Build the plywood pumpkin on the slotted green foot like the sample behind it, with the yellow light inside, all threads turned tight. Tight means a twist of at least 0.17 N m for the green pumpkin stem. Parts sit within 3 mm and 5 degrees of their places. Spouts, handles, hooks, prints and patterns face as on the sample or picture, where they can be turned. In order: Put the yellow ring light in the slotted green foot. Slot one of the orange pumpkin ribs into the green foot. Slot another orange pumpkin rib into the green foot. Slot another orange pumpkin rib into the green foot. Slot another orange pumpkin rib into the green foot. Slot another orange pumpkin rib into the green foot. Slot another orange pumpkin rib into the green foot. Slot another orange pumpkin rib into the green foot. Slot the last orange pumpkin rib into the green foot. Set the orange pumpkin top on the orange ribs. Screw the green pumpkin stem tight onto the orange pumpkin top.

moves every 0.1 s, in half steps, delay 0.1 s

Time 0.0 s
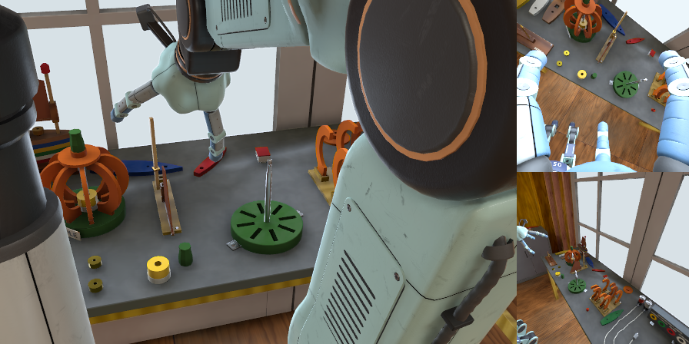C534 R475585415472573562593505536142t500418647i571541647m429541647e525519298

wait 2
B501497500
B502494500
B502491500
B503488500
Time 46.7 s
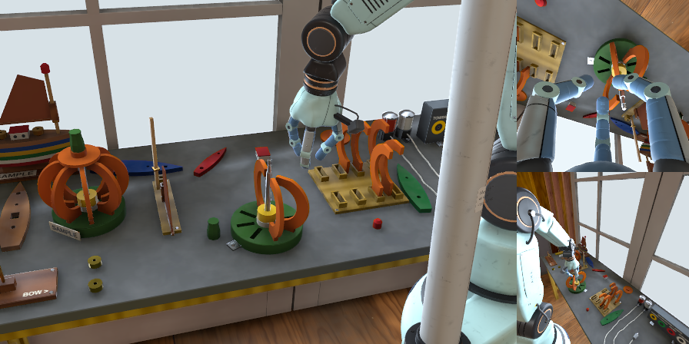C534 R537633472498600505403499474029t500477647i519512647m481511647e591518425

R599502583480494491500
R597508583480494491500
R597514585480494491500
R597518585483494492500
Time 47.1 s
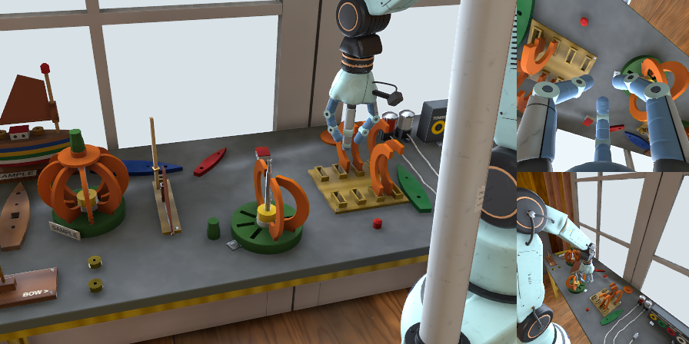C534 R558635489502599490405499470029t500477647i519512647m481511647e588519432

R597522583483496492500
R594524579485496492500
R583526573487496492500
R565526555491496493500
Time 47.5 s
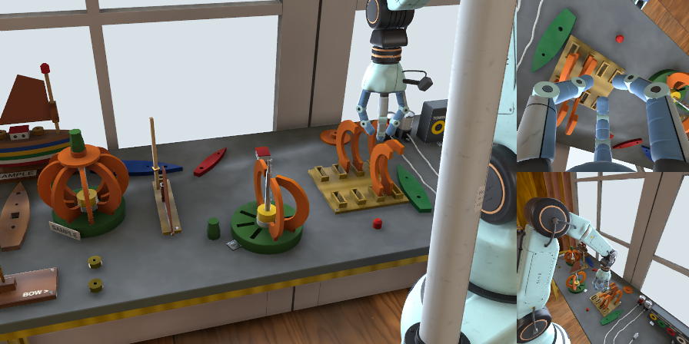C534 R577639504506597479406499467029t500477647i519512647m481511647e587525449

R541524534495498495500
R521518517
R507510505500500498500
hold
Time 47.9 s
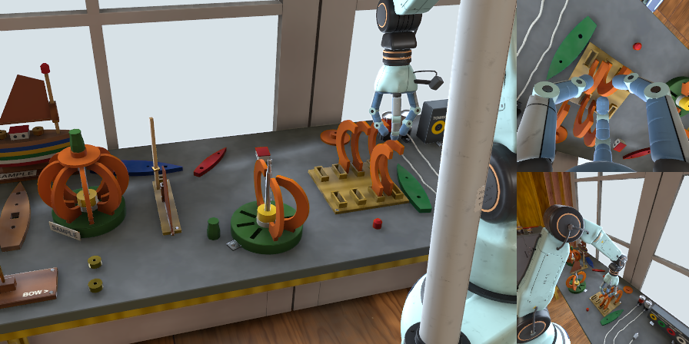C534 R581642507508597477406500466029t500477647i519512647m481511647e587528455

hold
hold
R500514502t500505500i496497500m505498500
R500528502500498500500
R500532500t500505500i496497500m505497500
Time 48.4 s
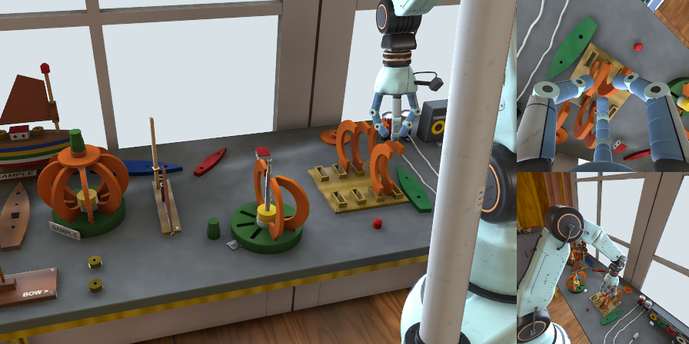C534 R581645508508597477406500466023t500481647i517510647m484510647e587529457

R500530500t500505500i496497500m505497500
R500518500t500505500i496498500m505497500
R498506500t500505500i495498500m505497500
Rt500499500i495497500m500499500
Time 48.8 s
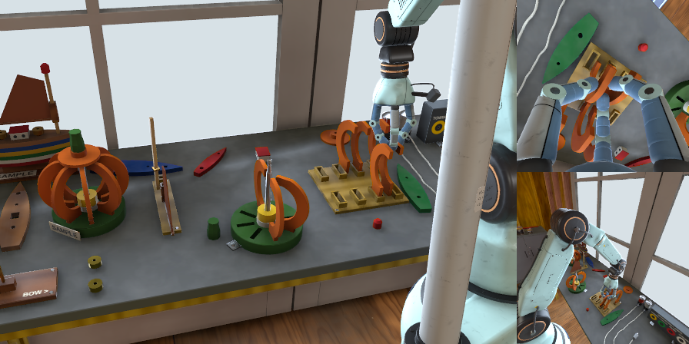C534 R581649508508597477406500466013t500485647i513508647m488508647e586530459

Ri495497499
Ri494496499
Ri494496499m500500499
hold
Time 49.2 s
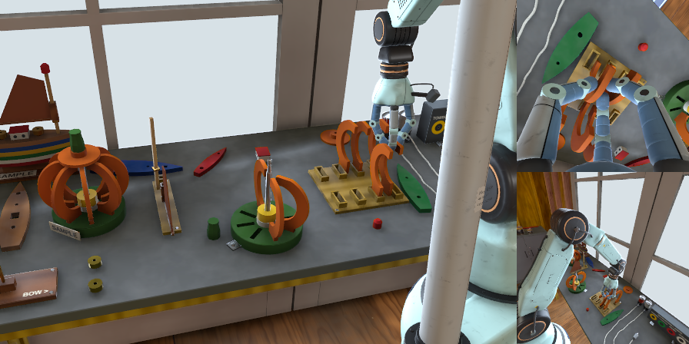C534 R581649508508597477406500466012t500483647i509506647m488507647e586530459

Rt500502499i498498499m502499499
R500498500t500514493i484490488m516491490
R500488500t500526485i471482474m529483477
R500472500t500532478i465478463m534480468
